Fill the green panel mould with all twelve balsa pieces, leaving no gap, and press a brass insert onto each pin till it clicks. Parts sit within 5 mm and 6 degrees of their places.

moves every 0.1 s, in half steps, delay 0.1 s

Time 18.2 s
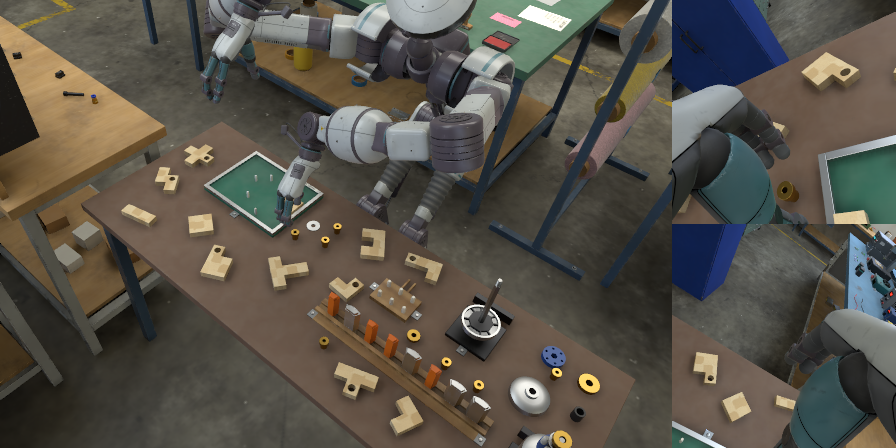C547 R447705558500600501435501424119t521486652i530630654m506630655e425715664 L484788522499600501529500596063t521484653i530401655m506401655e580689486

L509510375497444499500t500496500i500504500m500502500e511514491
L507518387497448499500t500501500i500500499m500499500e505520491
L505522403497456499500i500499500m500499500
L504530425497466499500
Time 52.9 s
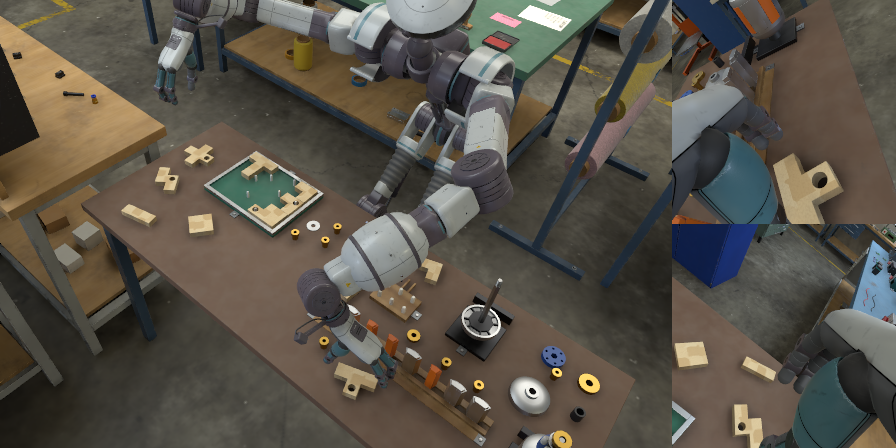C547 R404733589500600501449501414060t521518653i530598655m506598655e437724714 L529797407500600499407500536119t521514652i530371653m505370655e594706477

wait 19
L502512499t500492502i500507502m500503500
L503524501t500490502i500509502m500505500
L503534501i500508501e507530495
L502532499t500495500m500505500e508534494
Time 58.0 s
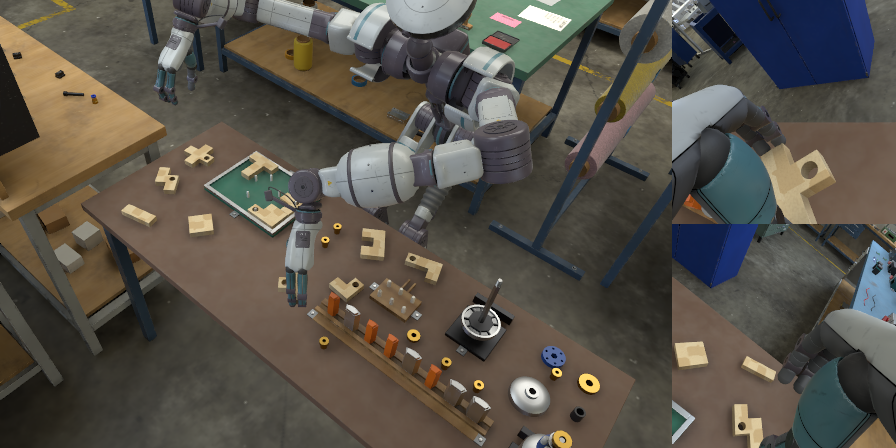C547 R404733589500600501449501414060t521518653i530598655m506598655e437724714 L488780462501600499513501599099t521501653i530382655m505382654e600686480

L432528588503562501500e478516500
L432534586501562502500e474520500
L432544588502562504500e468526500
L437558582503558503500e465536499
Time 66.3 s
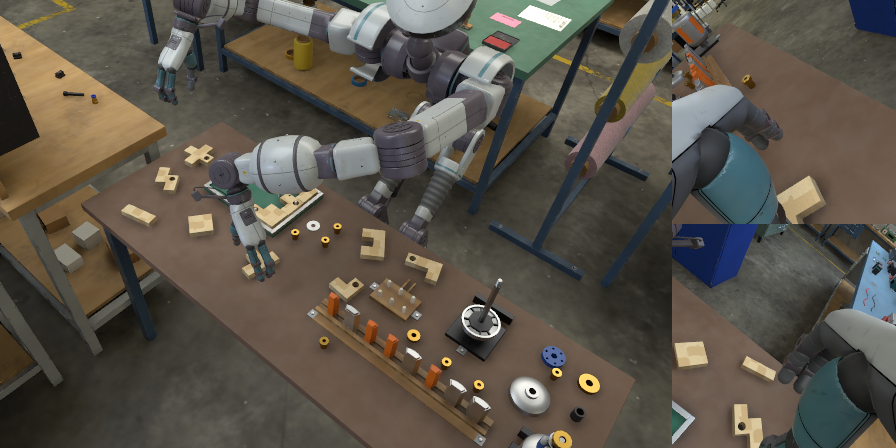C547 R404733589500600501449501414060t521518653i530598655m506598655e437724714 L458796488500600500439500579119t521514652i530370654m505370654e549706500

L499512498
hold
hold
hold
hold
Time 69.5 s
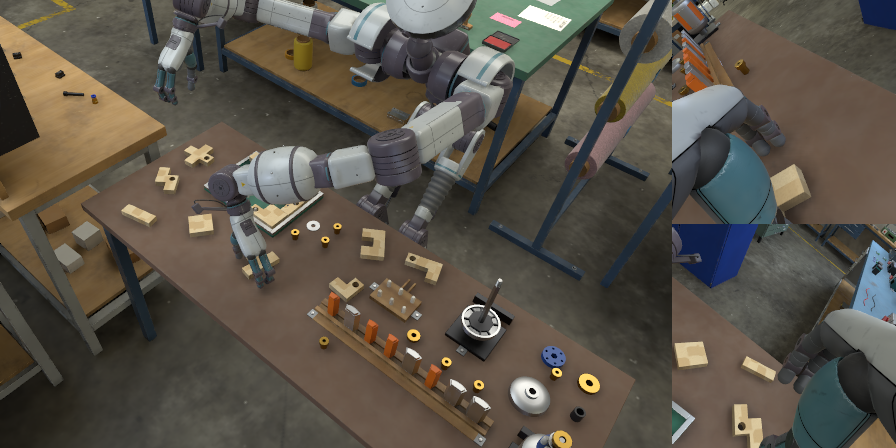C547 R404733589500600501449501414060t521518653i530598655m506598655e437725714 L458805487499600499438500578094t521497653i530382655m506383654e547711501

Lt500493500i500505500m500505500
Lt500494500i500506500m500505500
Lt500495500i500506500m500505500
Lt500495500i500505500m500505500
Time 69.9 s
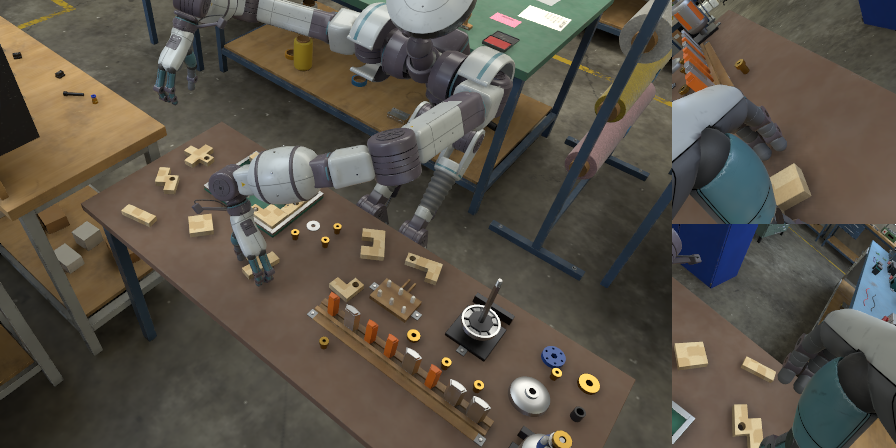C547 R404733589500600501449501414060t521518653i530598655m506598655e437725714 L458805487499600499438500578079t521489653i530390654m506389654e547711501

Lt500496500i500506500m500505500
Lt500496500i500506500m500505500
Lt500496500i500505500m500505500
Lt500496500i500505500m500505500
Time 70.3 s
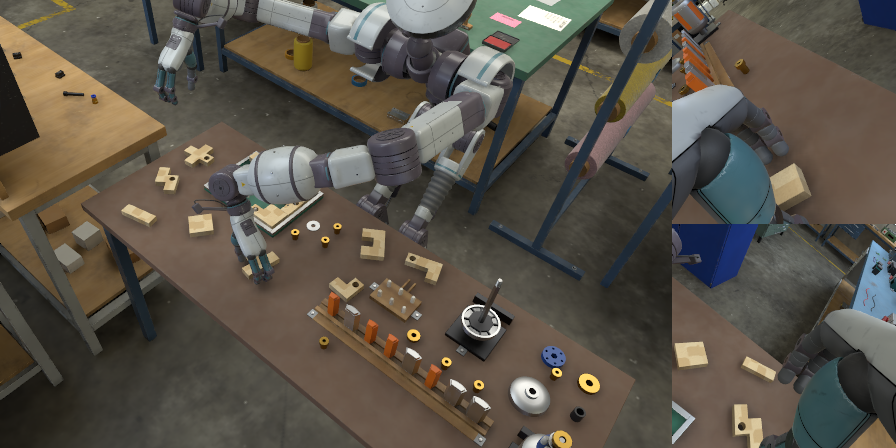C547 R404733589500600501449501414060t521518653i530598655m506598655e437725714 L458805487499600499438500578067t521484653i529397654m506396654e547711501

Lt500497500i500505500m500505500
Lt500497500i500505500m500505500
Lt500497500i500505500m500505500
Lt500497500i500505500m500505500
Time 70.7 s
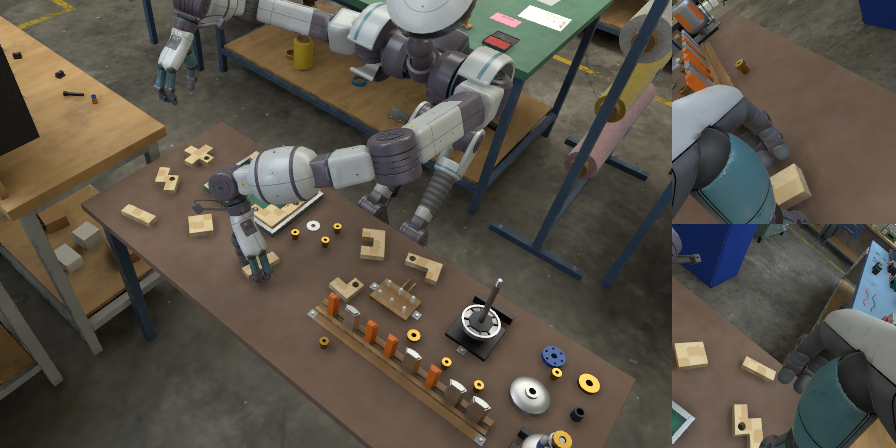C547 R404733589500600501449501414060t521518653i530598655m506598655e437725714 L458805487499600499438500578057t521480653i529404654m506402654e547711501

Lt500497500i500505500m500505500
Lt500497500i500505500m500505500
Lt500497500i500505500m500505500
Lt500497500i500505500m500505500
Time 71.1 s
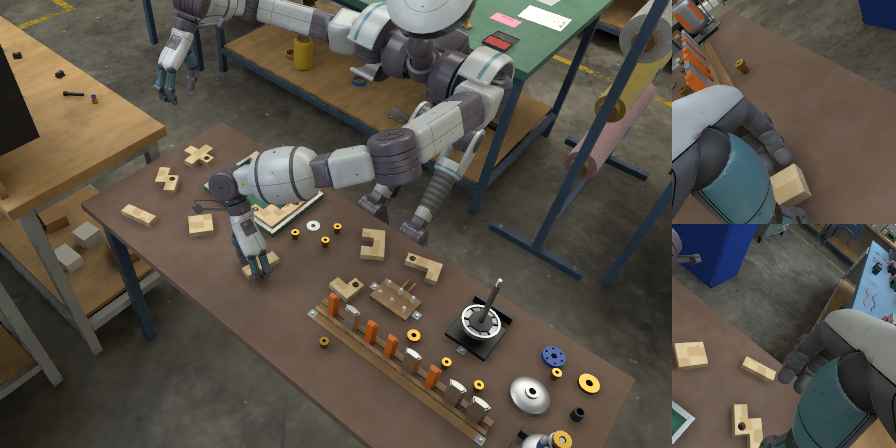C547 R404733589500600501449501414060t521518653i530598655m506598655e437725714 L458805487499600499438500578047t521477653i529410654m506409654e547711501

Lt500496500i500505500m500505500
Li500505500m500505500
Lt500496500i500505500m500505500
Lt500496500i500505500m500504500
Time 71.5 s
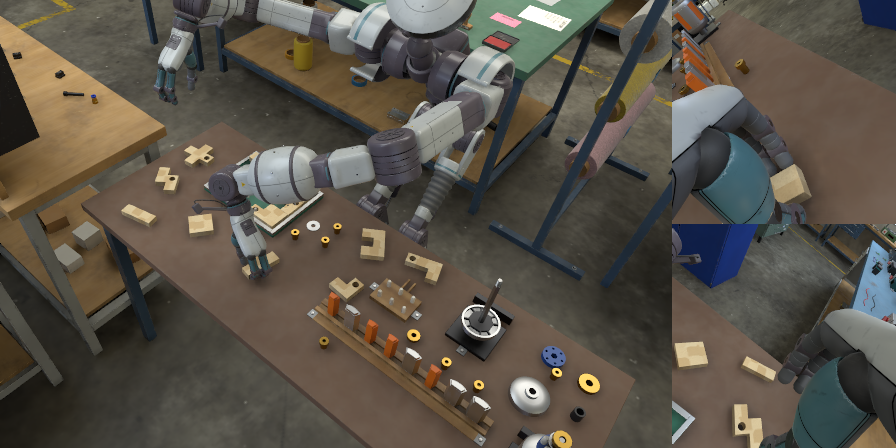C547 R404733589500600501449501414060t521518653i530598655m506598655e437725714 L458805487499600499438500578037t521473653i529417655m506415654e547711501

Lt500496500i500505500m500504500
Lt500496500i500505500m500504500
Lt500501500i501500500m500505500
Lt500496499i500503499m500501499
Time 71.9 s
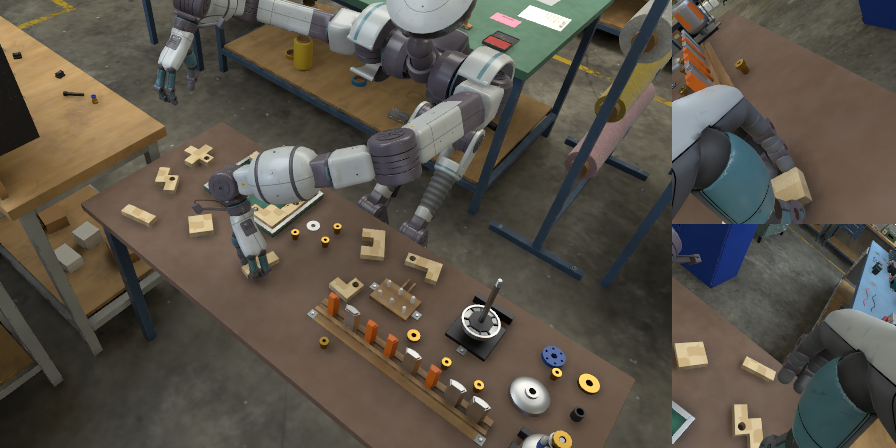C547 R404733589500600501449501414060t521518653i530598655m506598655e437725714 L458805487499600499438500578032t521472653i530420655m506419655e547711501

Lt501486497i500508497m500502498
Lt502478495i500513496m500504498
Lt502477495i500514496m500506498
Lm500507498
Li499515496
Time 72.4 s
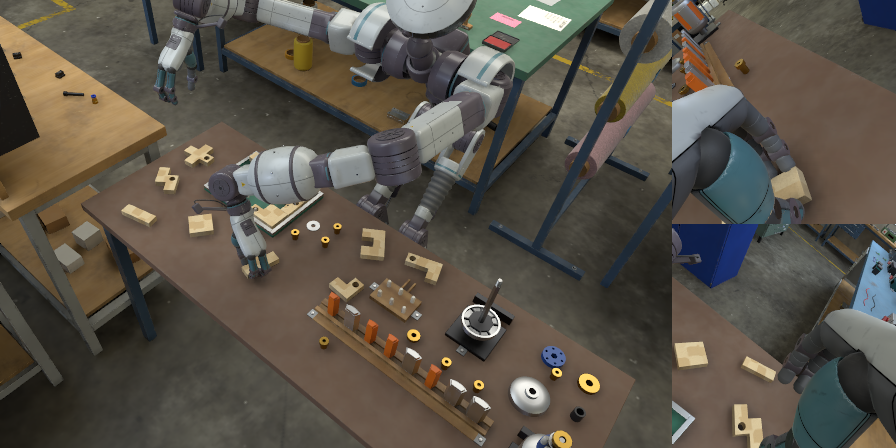C547 R404733589500600501449501414060t521518653i530598655m506598655e437725714 L458805487499600499438500578029t522469653i530421654m506419654e547711501

L500494500
L500486500
L499468503500502500500
L501448508500504500500
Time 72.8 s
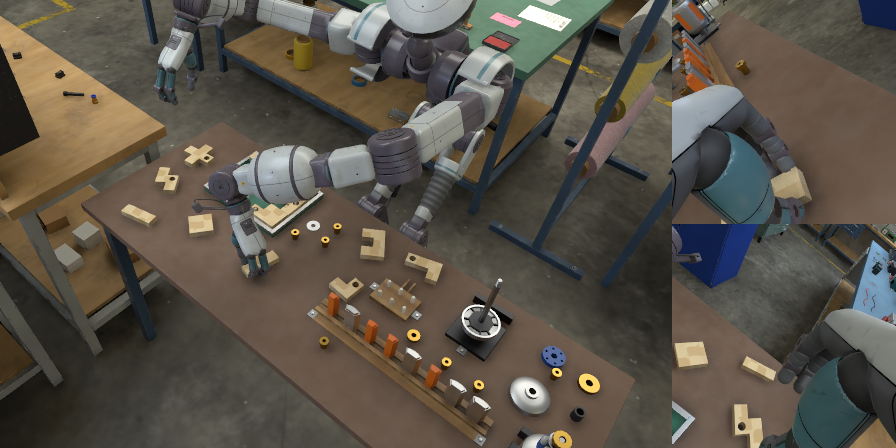C547 R404733589500600501449501414060t521518653i530598655m506598655e437725714 L458803487499600499438500578028t522469653i530421655m505419654e548709500

L504434526500512500500e516450498
L511430552500522500500
L514434581500534500500
L517444603502544499500e523438499
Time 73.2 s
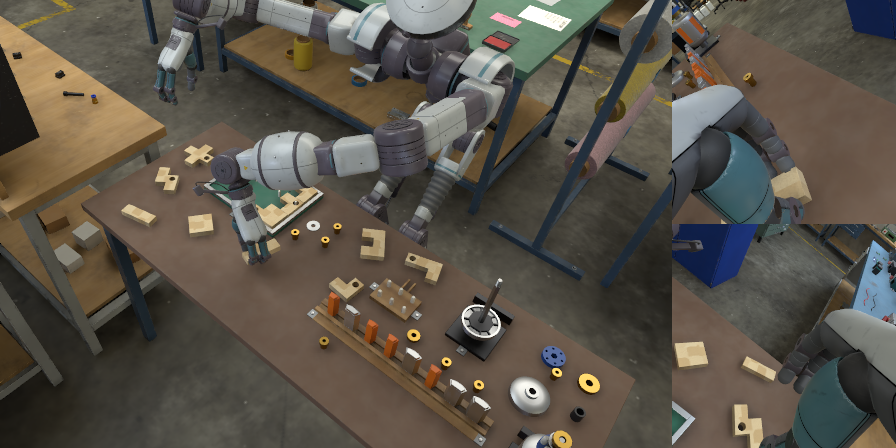C547 R404733589501600501449501414060t521518653i530598655m506598655e437725714 L459790494499600499447500585028t522469653i530421655m505419654e552698499

L519460620501552497500
L519474626501556497500
L519484631502556499500e507464508
L520492628502556499500e502470510
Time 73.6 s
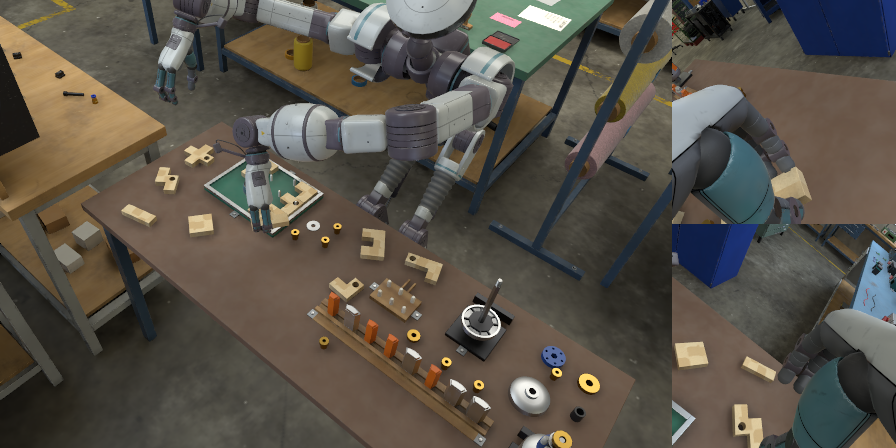C547 R404733589501600501449501414060t521518653i530598655m506598655e437725714 L463783518499600499480501598028t522469653i530421655m505419654e555689501

L521498630502558499500e496476512
L521506630502558499500e489484515
L521514630502556499500e483490518
L518520627502554499500e475496523
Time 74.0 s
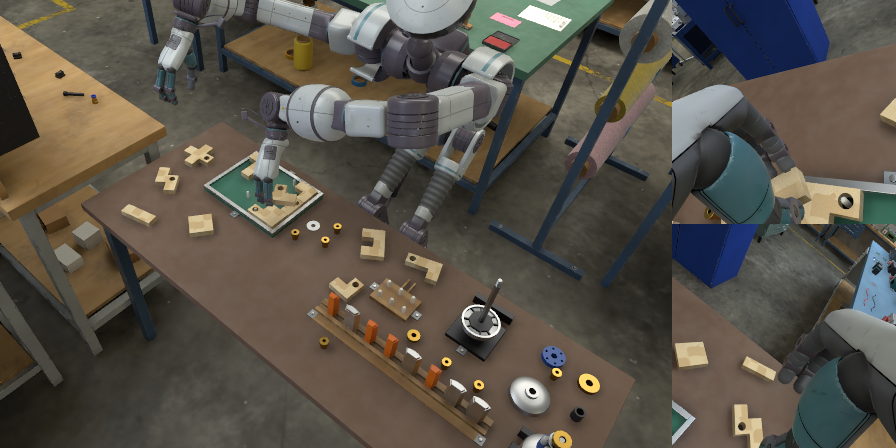C547 R404733589500600501449501414060t521518653i530598655m506598655e437725714 L467782544499600499520501598028t522469653i529421655m505419654e553684504

L516526619502552499500e475504519
L514530602503546501500e473510520
L514536581503536501500e475516517
L509538559502526499500
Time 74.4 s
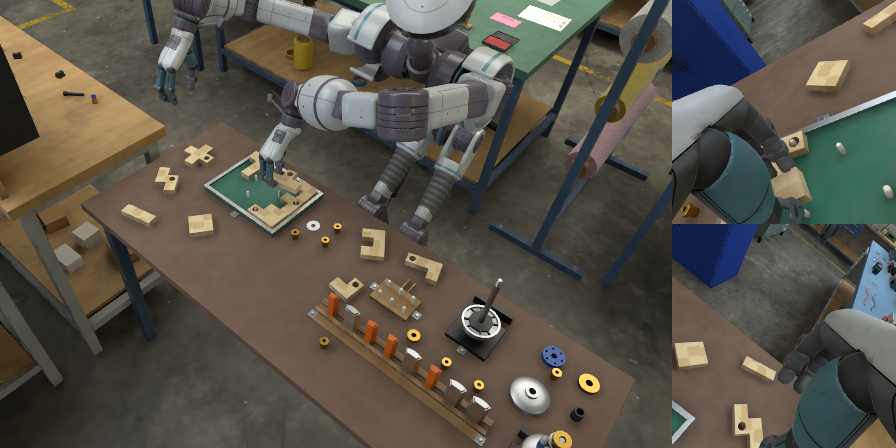C547 R404733589500600501449501414060t521518653i530598655m506598655e437725714 L470788567499600499552501586028t522469653i529421655m505419654e547685508

L505536539502516499500
L501528519502508499500
L500518506
hold
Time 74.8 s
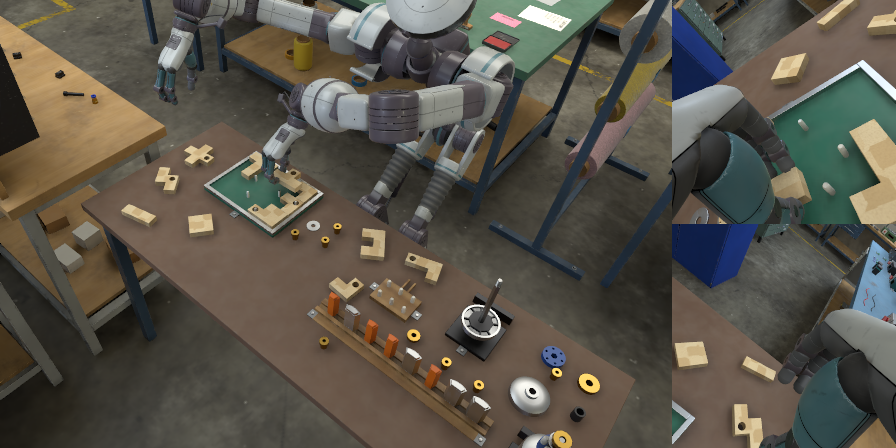C547 R404733589500600501449501414060t521518653i530598655m506598655e437725714 L471794574500600500560501580028t522469653i529421655m505419654e544689510

hold
hold
hold
L500508500502502504500
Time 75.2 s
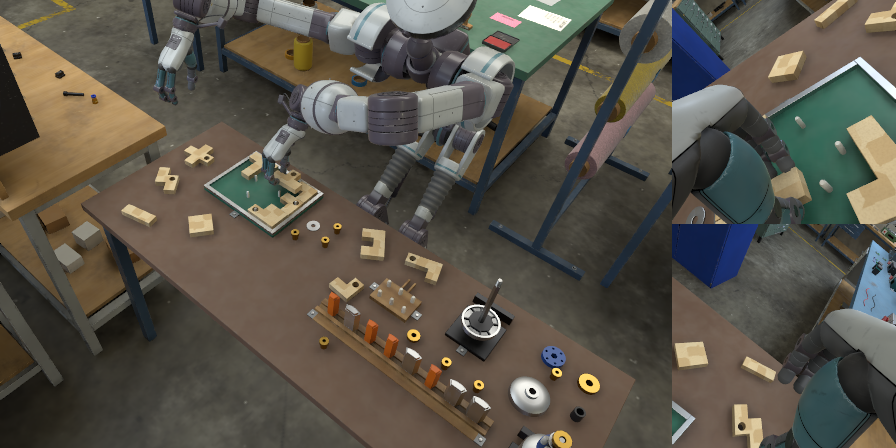C547 R404733589500600501449501414060t521518653i530598655m506598655e437725714 L471795574499600500560500580028t522469653i529421655m505419654e544689510

L501514502
L503518501502502504500
L500516500
hold
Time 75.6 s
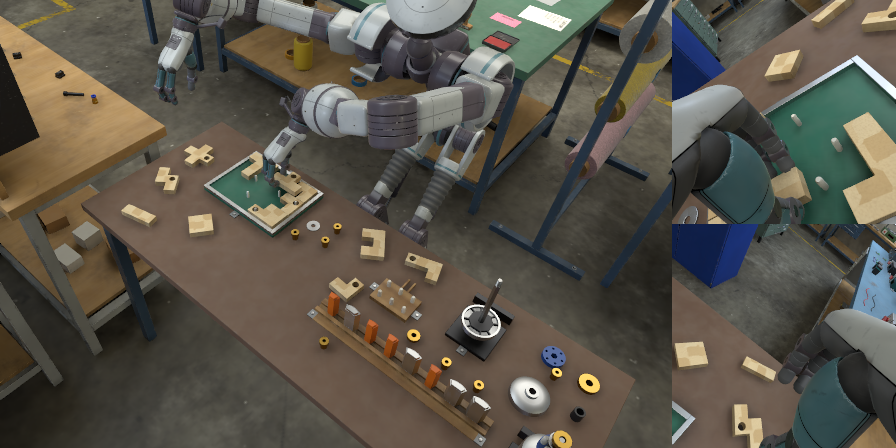C547 R404733589500600501449501414060t521518653i530598655m506598655e437725714 L471798574497600501561501579028t522469653i529421655m505419654e544692508

L500504500
hold
hold
L500496500
L500490500e502488504
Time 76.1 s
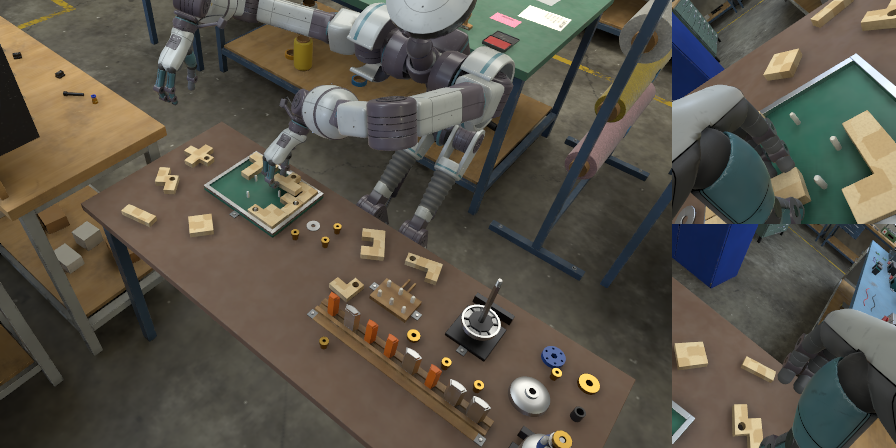C547 R404733589500600501449501414060t521518653i530598655m506598655e437725714 L471798574497600501561501579028t522469653i529421655m505419654e544692509

L500488500
L500488500501500502500
L502494499505500507500
L503498497507500512500
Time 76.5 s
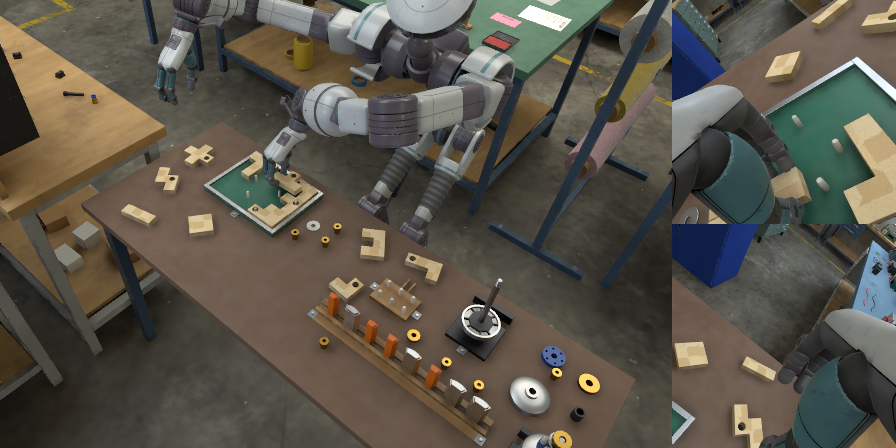C547 R404733589500600501449501414060t521518653i530598655m506598655e437725714 L471796574496600501561501579028t522469653i529421655m505419654e545690508

L503502497506500510500
hold
hold
hold
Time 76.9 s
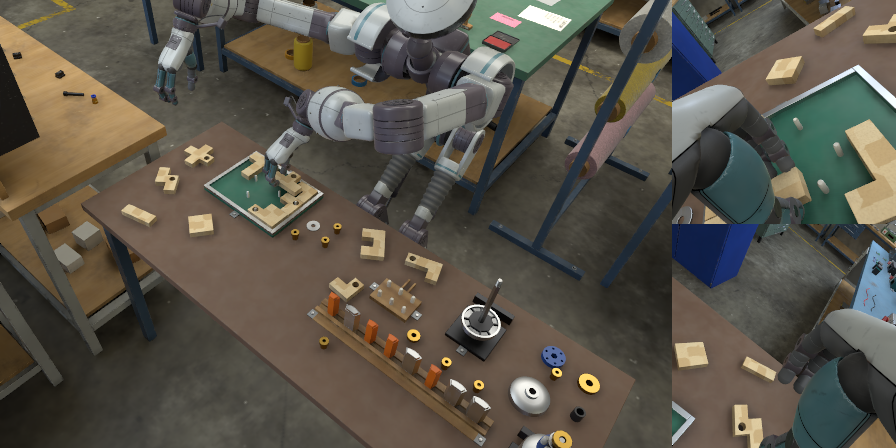C547 R404733589500600501449501414060t521518653i530598655m506598655e437725714 L471796574491599505561502579028t522469653i529421655m505419654e547692506

hold
L500502500498500496500
L500504500497500493500
L498510501
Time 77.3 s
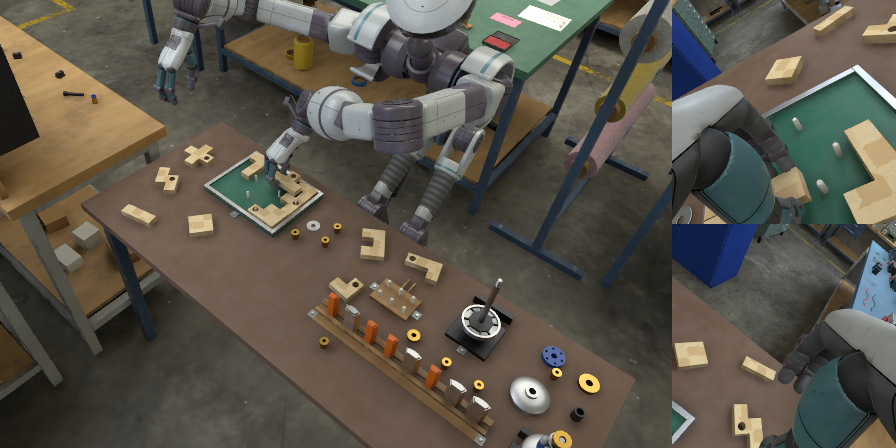C547 R404733589500600501449501414060t521518653i530598655m506598655e437725714 L471796574492600504561501579028t522469653i529421655m505419654e546692506

L498514501
L500512500499500498500
hold
hold
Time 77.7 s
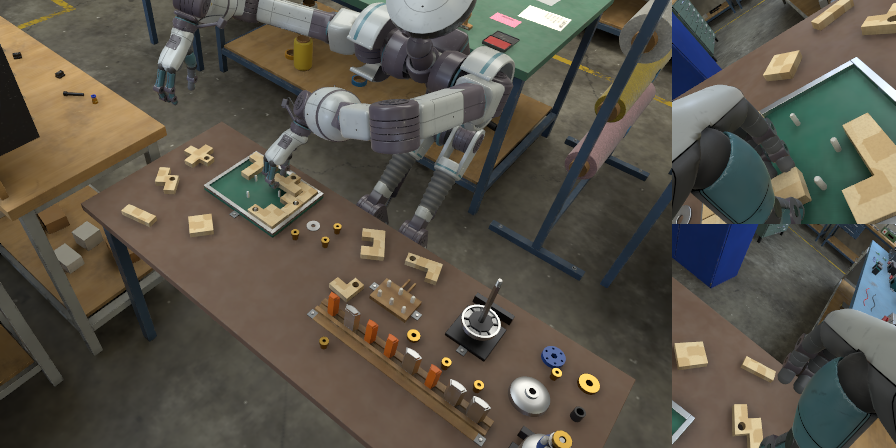C547 R404733589500600501449501414060t521518653i530598655m506598655e437725714 L471798574495600503561501579028t522469653i529421655m505419654e545693507

hold
L502506499e499496503
L504514498498502501500
L504518498
L504516498
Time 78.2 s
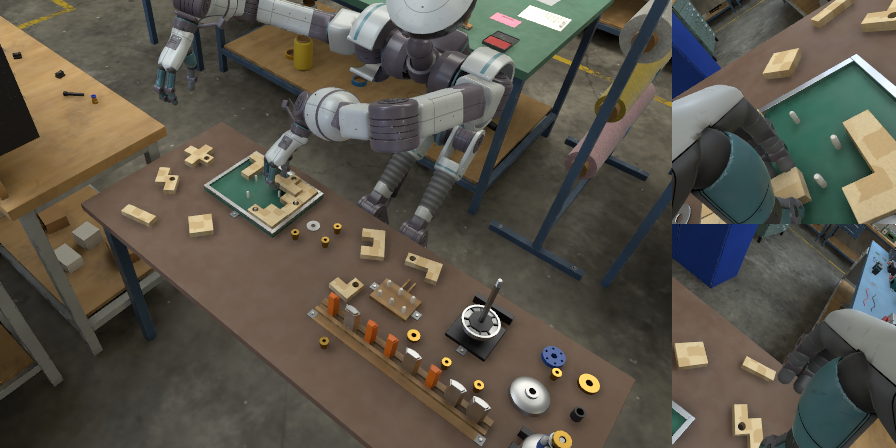C547 R404733589500600501449501414060t521518653i530598655m506598655e437725714 L472800574495600502562501579028t522469653i529421655m505419654e545693507

hold
hold
hold
L500502500t501484496i500512496m501504499
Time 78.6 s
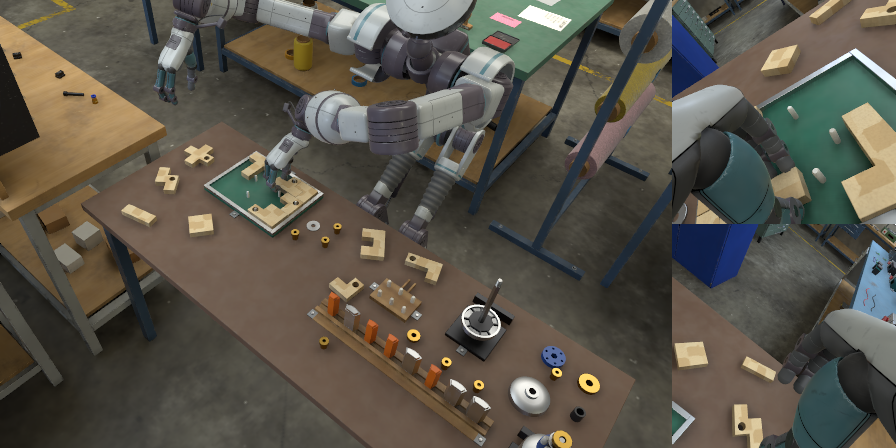C547 R404733589500600501449501414060t521518653i530598655m506598655e437725714 L472801574495600502562502579028t522469653i529421655m505419654e545694507

Lt500494499i500504499m500502500
Lt500501500i500499500m499500500
Lm500499500
L500502500i500499500
Lt500501500m500499500
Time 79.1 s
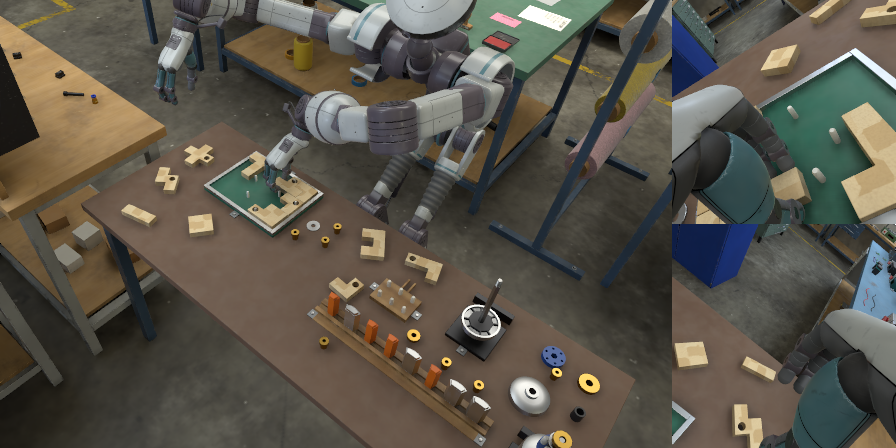C547 R404733589500600501449501414060t521518653i530598655m506598655e437725714 L472802574495600502562502579033t521471653i530419655m506418655e545694507

Lt500503500i500497500m500497500
Lt500506500i500491500m500493500
Lt500507500i500489500m500491500
Lt500504500i500493500
Lt500501500
